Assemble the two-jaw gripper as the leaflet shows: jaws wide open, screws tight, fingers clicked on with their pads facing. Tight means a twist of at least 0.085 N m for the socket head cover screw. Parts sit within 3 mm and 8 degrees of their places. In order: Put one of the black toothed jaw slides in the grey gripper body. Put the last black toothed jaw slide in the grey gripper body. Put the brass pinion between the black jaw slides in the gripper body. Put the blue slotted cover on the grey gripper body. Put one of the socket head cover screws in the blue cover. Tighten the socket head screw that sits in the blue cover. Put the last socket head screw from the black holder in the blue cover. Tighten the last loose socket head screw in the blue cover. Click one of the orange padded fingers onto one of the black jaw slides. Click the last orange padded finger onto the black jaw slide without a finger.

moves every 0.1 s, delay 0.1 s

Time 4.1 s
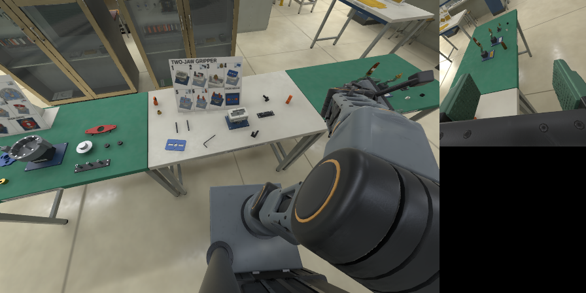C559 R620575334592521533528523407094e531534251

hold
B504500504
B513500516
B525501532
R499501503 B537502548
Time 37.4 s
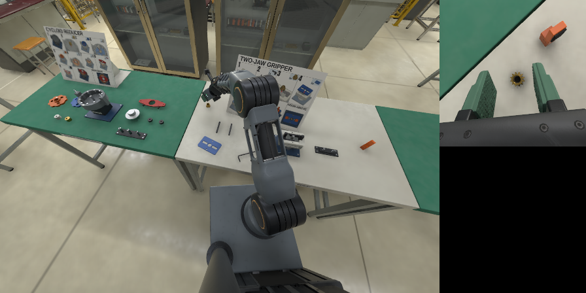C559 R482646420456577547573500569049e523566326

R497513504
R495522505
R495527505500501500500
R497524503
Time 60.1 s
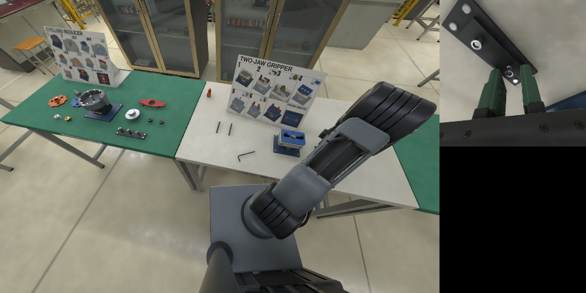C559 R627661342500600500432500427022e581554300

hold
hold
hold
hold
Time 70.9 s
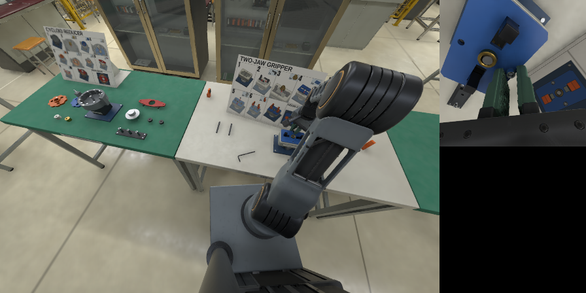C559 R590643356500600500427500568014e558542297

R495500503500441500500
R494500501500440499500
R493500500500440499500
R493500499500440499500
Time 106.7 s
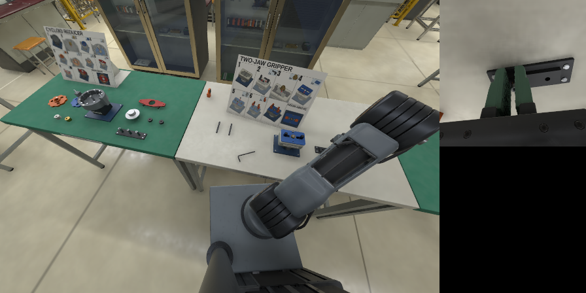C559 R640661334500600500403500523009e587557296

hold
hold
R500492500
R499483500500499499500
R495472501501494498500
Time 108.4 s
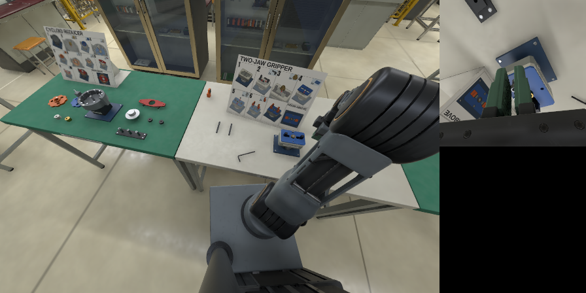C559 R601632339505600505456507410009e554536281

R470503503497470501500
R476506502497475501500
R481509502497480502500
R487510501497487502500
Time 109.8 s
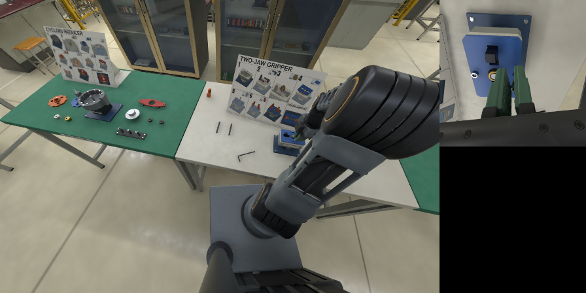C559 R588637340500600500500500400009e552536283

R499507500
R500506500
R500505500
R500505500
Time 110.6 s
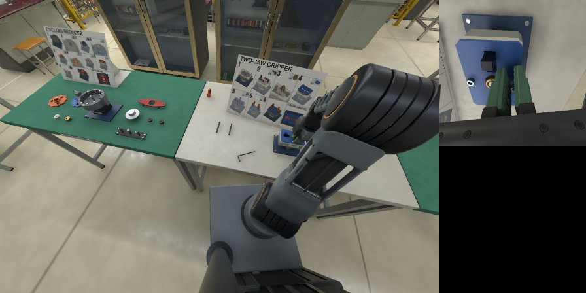C559 R588642340500600500500500400009e554537286

hold
hold
R500502497500525500500
R499502494500550500500
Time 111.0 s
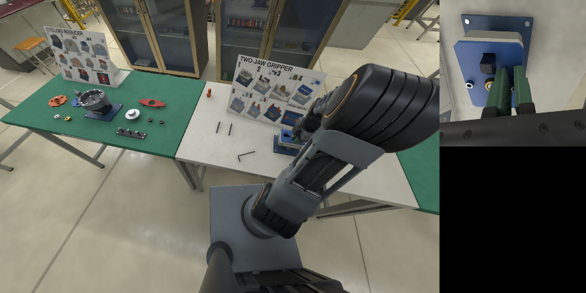C559 R588643340500600500496500400009e554537286

R497502494500559501500
R496502494500559501500
R495502495500560501500
R494502497500560501500
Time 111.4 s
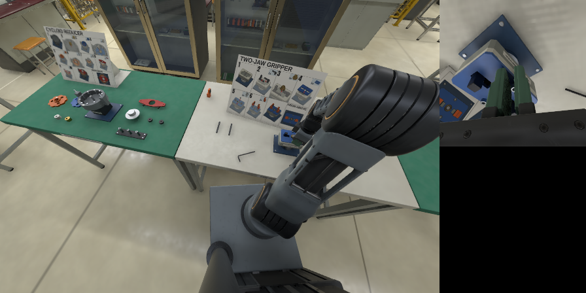C559 R587643337500600500421500439009e553536284

R494502498500560501500
R494502500500560501500
R494502501500561501500
R494502503500561501500
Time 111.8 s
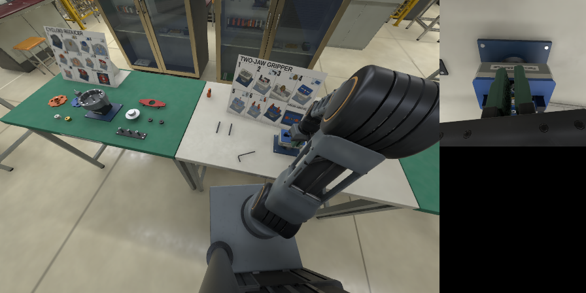C559 R584643337500600500403500523009e552536283

R495501504500560501500
R496501505500560501500
R497502506501560501500
R499502506501560501500
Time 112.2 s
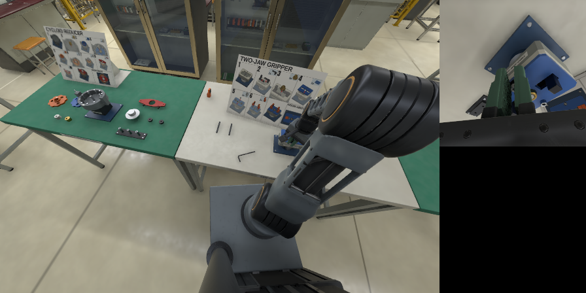C559 R582643338500600500458501591009e551536284

R500502506501560501500
R501502506500556501500
R501502503500536501500
R501502501
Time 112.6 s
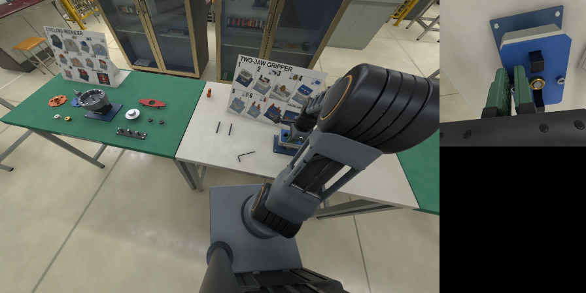C559 R582643341500600500537500593009e552536286

hold
R501502500500501500500
hold
hold
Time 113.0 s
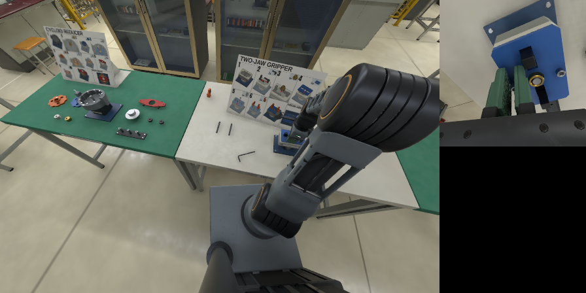C559 R582643341500600500542500591009e552537286

R500502499500500500514
R500502499500500500506
hold
hold
R501500500500496500500
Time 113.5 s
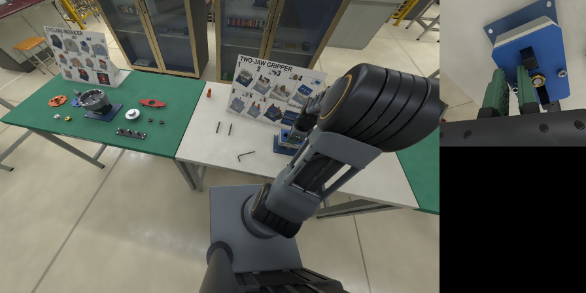C559 R582643341500600500542500591015e552537286

R500499498500475500500
R499500495500453499500
R499500493500442499500
R501500494500440499500
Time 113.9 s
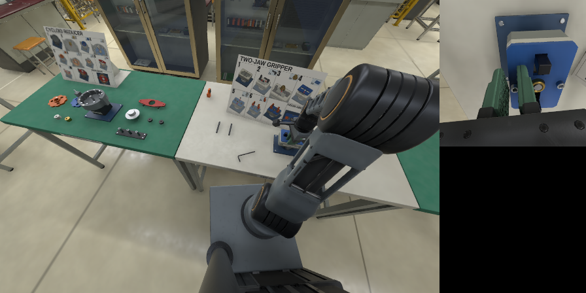C559 R582643339500600500485500599015e551536285

R503500495499441500500
R504500495499441500500
R505500495500440499500
R506500496500440499500
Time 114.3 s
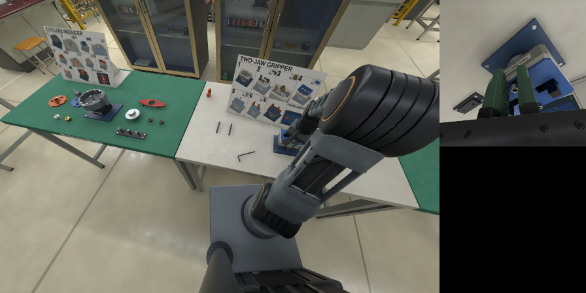C559 R583643337500600500414500551015e552536283

R506500498499440499500
R506500500499440499500
R506500502500441499500
R506500503500441500500
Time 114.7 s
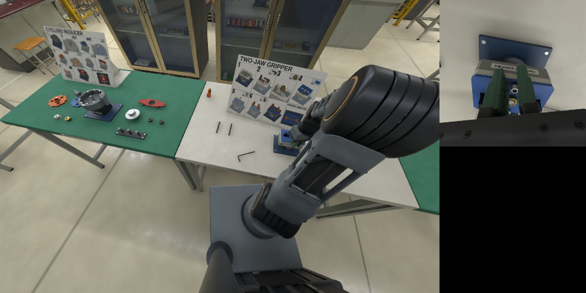C559 R586643337500600500407500465015e553536284

R506500504499440499500
R505500505499440499486
R503500505500440499500
R502500506500445500500
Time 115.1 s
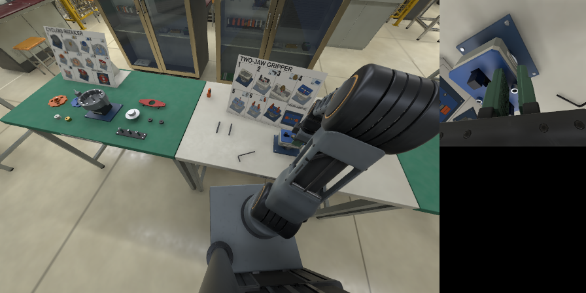C559 R588643339500600500469500405015e554537286

R501500504500465500500
R500500501500491500500
R499500497500523500500
R498500494500548500500
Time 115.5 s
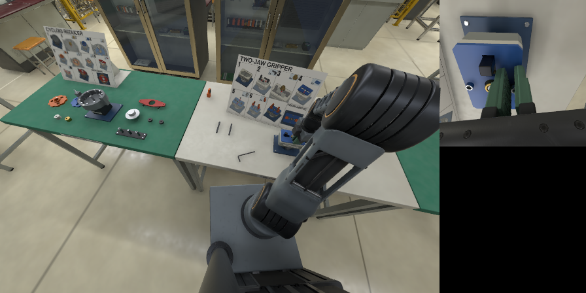C559 R588643339500600500485500401009e554537286

R497500494500558500500
R496500495500559501500
R495500496501559501500
R494500497501560501500
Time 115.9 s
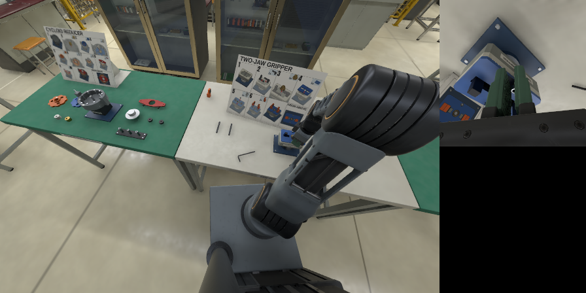C559 R587643337500600500414500448009e553536284

R493500499500560501500
R493500500500560501500
R494500502500560501500
R494500503501559501500
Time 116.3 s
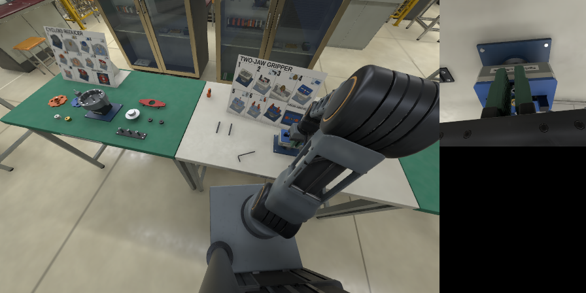C559 R584643336500600500406500535009e552536284

R495500505501559501500
R496500505501560501500
R498500506501560501500
R499500507501560501514
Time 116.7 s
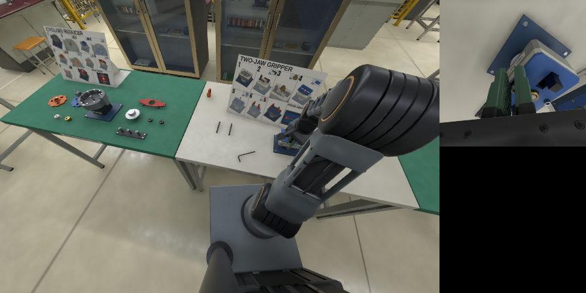C559 R582643338500600500468500595009e552536284

R501500507501559501505
R502500506501555500500
R502500503500535500500
R501500500500509500500
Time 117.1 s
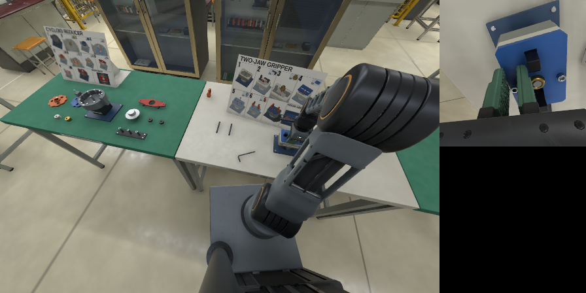C559 R582643341500600500541500591014e552537286

R499500498500477500500
R499500495500453500500
R500500493500442500500
R501499493500440499500
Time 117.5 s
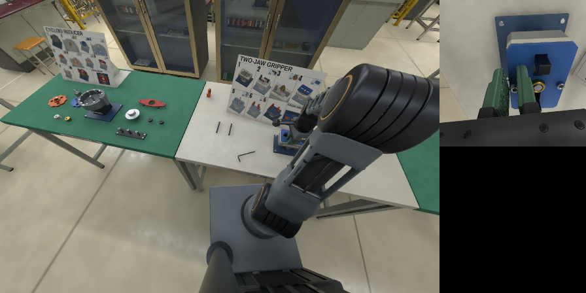C559 R582643339500600500486500599014e552536285

R502499495500440499500
R504500495499440499500
R505501496499441499500
R506500497499441500500
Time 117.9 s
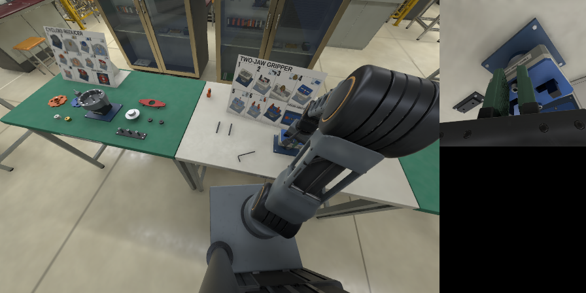C559 R583643337500600500414500551014e551536283

R506500498499440500500
R507500500500440499500
R506500501500440499500
R506500502500441499500
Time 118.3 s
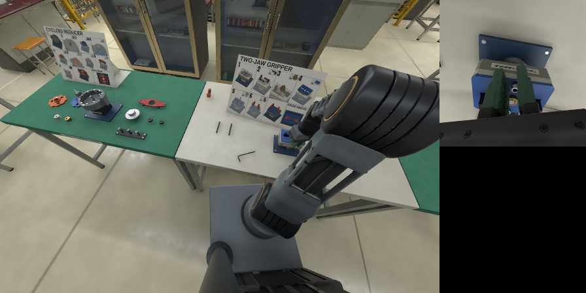C559 R586643337500600500407500464014e553536284

R506500504499441499500
R505500505499440499486
R502500506499440500500
R501500506500444500500
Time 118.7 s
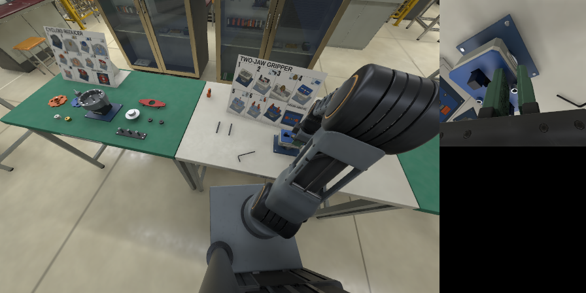C559 R588643339500600500469500405014e554537286

R501500504500465500500
R501500501500492500500
R500500497501523500500
R499500494501547500500
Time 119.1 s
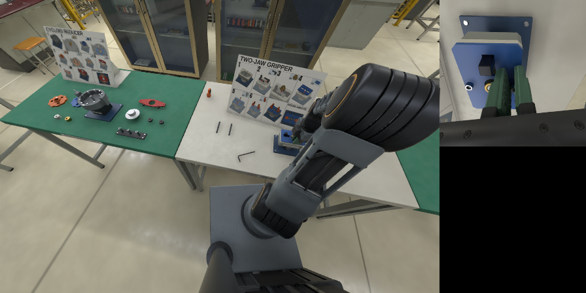C559 R588643339500600500485500401009e554537286

R498500494500558500500
R496500494500560501500
R495500495500560501500
R494500497500560501500
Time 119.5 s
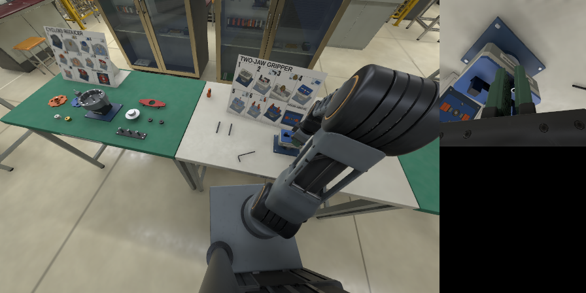C559 R587643337500600501414500449009e553536284

R494500498500559501500
R494500499500559501500
R494500501500560501500
R494500502501560501500
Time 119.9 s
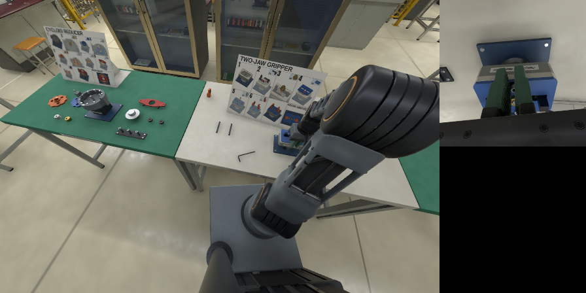C559 R584643337501600500406501535009e552536284

R495500504501560501500
R496500505501559501500
R497500506501559501500
R499500506501560501500
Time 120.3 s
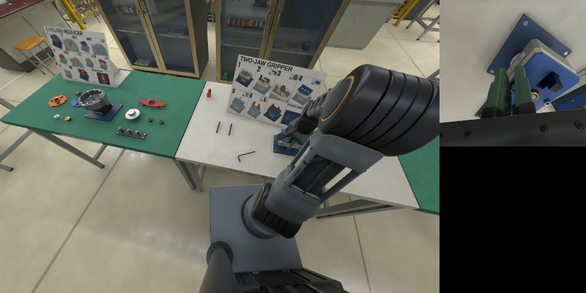C559 R582643339501600500468500595009e552536284

R500500506501560501500
R501500506501556501500
R501500503500535501500
R501500501500512500500
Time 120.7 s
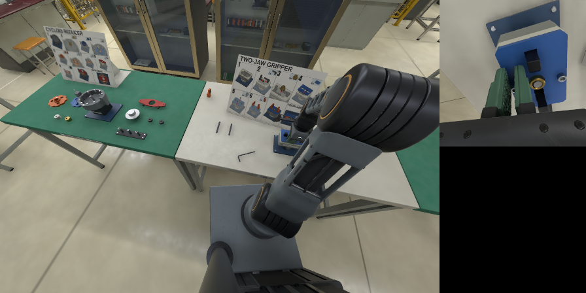C559 R582643341500600500541500591009e552537286

hold
hold
R500500500500500500514
R500500500500500500505
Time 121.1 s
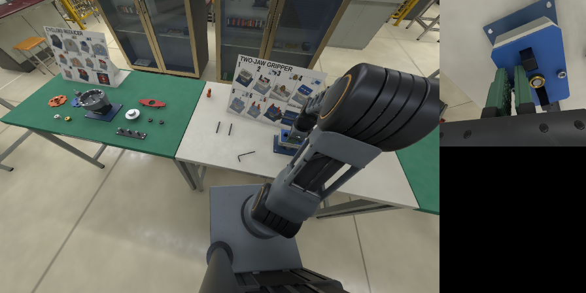C559 R582643341500600500542500591009e552537286

hold
hold
hold
hold
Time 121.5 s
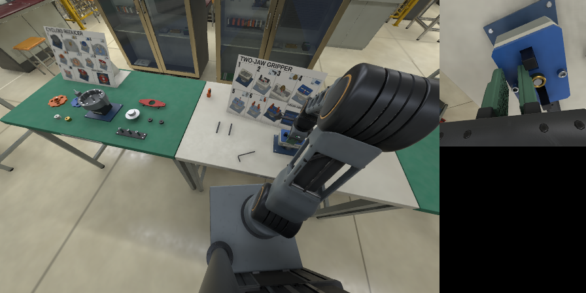C559 R582643341500600500542500591014e552537286

hold
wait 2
R500499497500476500500
R499499494500451499500
R500500493500441499500
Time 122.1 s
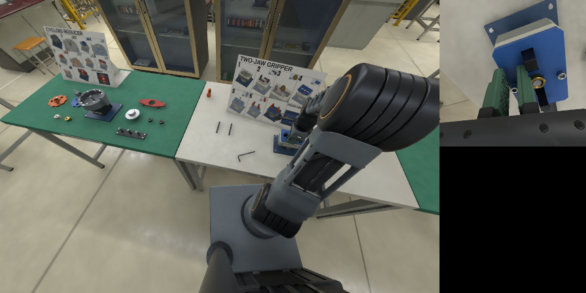C559 R582643340500600500519500598014e552536285

R501500494499440500500
R503500494499440500500
R504500495500440499500
R505500496500441499500
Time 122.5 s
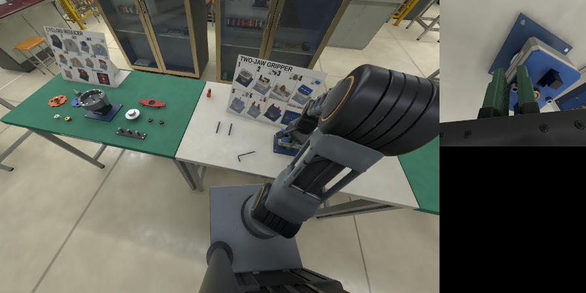C559 R583643337500600500435500576014e551536284

R506500497499441499500
R506500498499440499500
R506500500500440500500
R506500501500440500500
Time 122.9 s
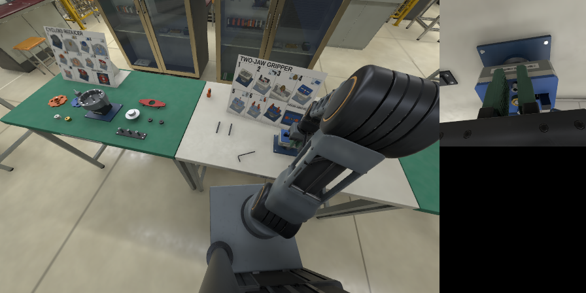C559 R585643336500600500400500497014e552536284

R506500502499440499500
R506500504499441499500
R505500505500441499486
R503500506500440499500
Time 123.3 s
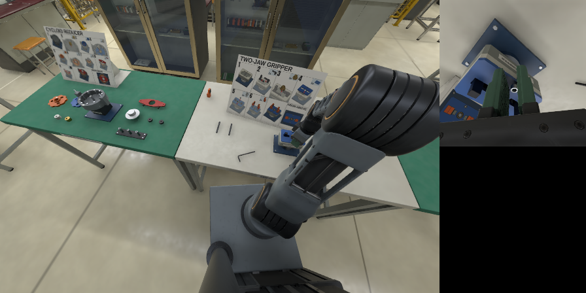C559 R588643338500600500439500420014e554537285

R501499506500444499500
R501500504500465500500
R500500501500492500500
R500500497500523500500
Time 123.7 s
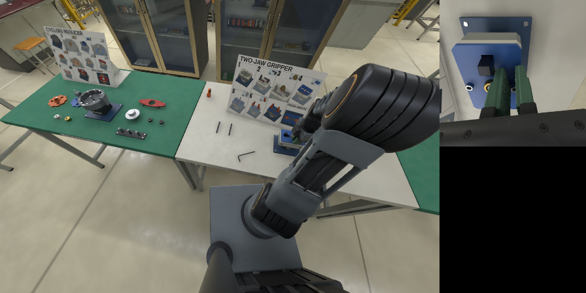C559 R588643340500600500499500400009e554537286

R499500494500547500500
R497500494500558501500
R496500494500560501500
R495500496500560501500
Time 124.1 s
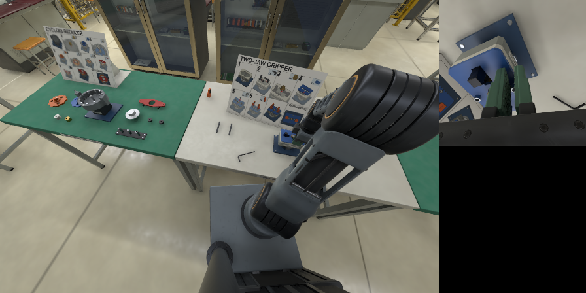C559 R587643338500600500436500423009e553536285

R494500497500559501500
R494500498501559501500
R494500500501560501500
R494500501500560501500
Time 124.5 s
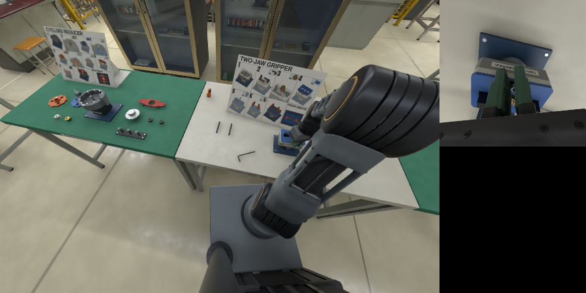C559 R585643336500600500400500502009e552536283

R494500503500559501500
R495500504501559501500
R496500505501560501500
R497500506501560501500
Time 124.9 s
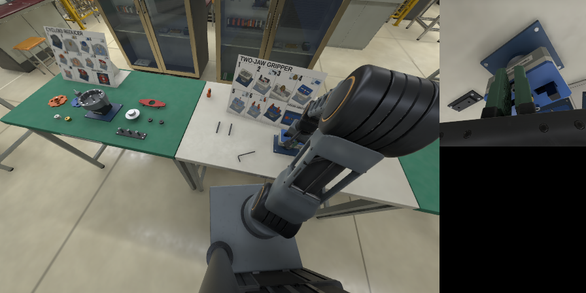C559 R582643338500600500439500579009e552536284

R499500506501560501515
R500500506501560501505
R501500506501555501500
R501500504500535500500
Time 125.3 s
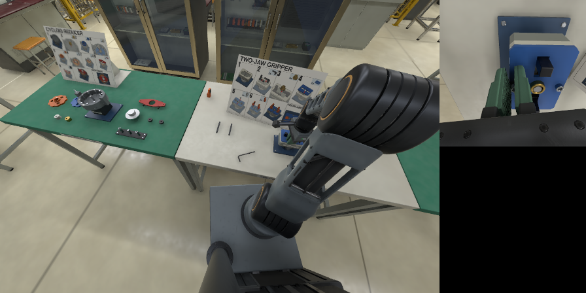C559 R582643340500600500523500597011e552536286

R500500501500509500500
R500500497500477500500
R500499494500452500500
R500500494500442500500
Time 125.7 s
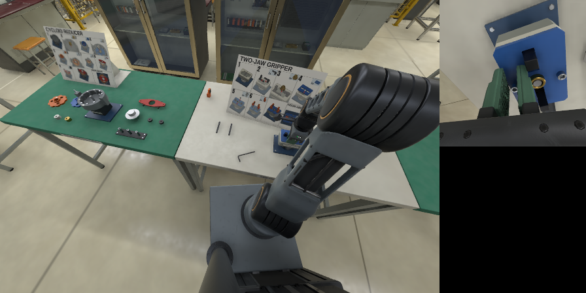C559 R582643340500600500519500598014e552536285

R501500494500441499500
R503500494500440499500
R503500494499440499500
R505500496499440499500
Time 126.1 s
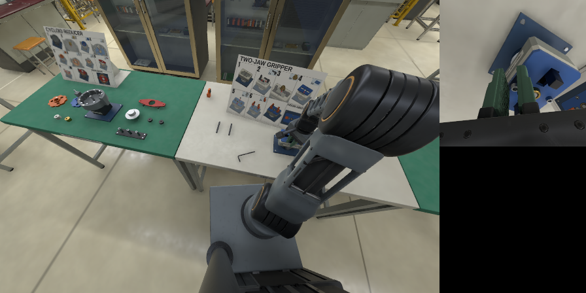C559 R583643338500600500435500576014e551536284

R506500497499440500500
R507500498500441500500
R506500500500441499500
R506500501500440499500
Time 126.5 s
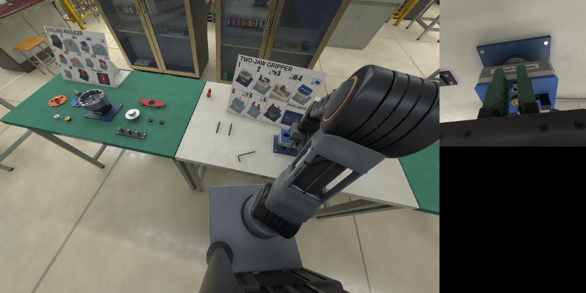C559 R585643336500600501400500497014e552536284

R506500503499440499500
R506500504499440499500
R504500505500440499486
R503500505500441500500
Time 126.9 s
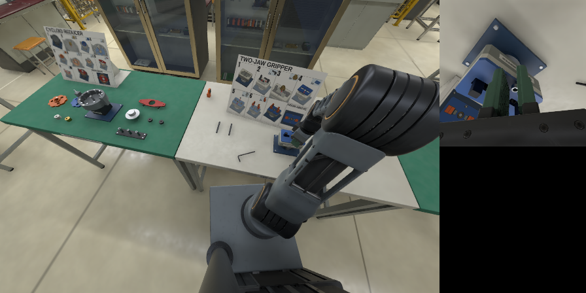C559 R588643338500600500440500420014e554537285

R502499506499445500500
R501500504500465499500
R500500501500491499500
R499500497500523500500
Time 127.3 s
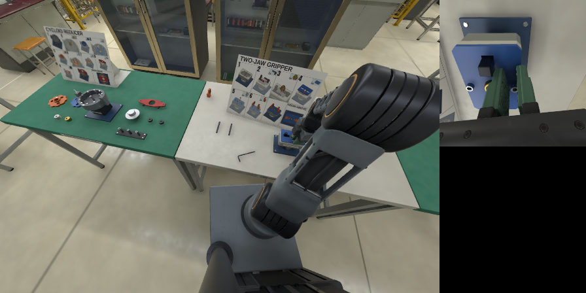C559 R588643339500600500499500400014e554537286

R498500495501547501500
R497500494501558501500
R496500494500560501500
R495500496500559501500
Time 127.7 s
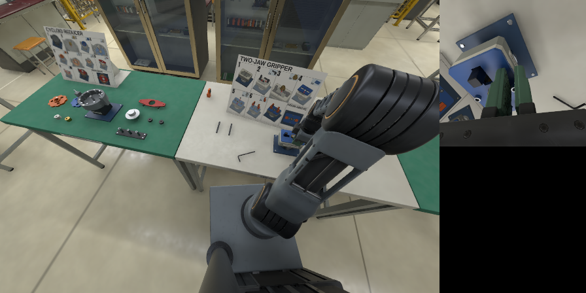C559 R587643338500600501436501423009e553536285

R494500497500559501500
R494500498500560501500
R494500500500560501500
R494500501501560501500
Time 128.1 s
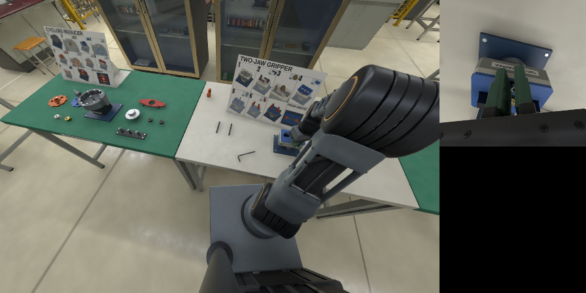C559 R585643336501600500400501502009e552536284

R494500503501559501500
R495500504501559501500
R496500505501560501500
R497500506501560501500
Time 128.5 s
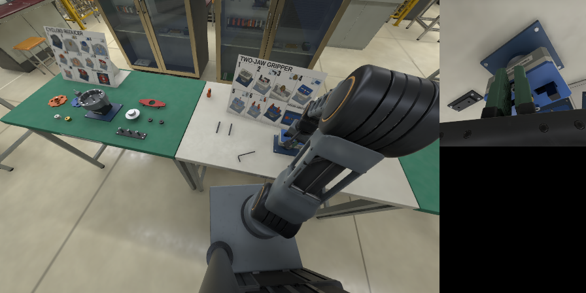C559 R582643338501600500439500579009e551536284

R499500506501560501500
R500500507501560501500
R501500506501556501500
R502500504501535500500
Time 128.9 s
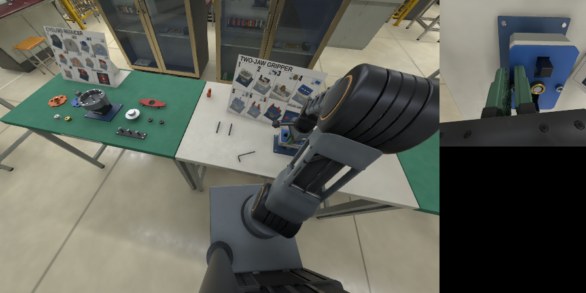C559 R582643340500600500523500597009e552537286

R501500501500512500500
hold
hold
R501500500500500500515
R501500500500500500505
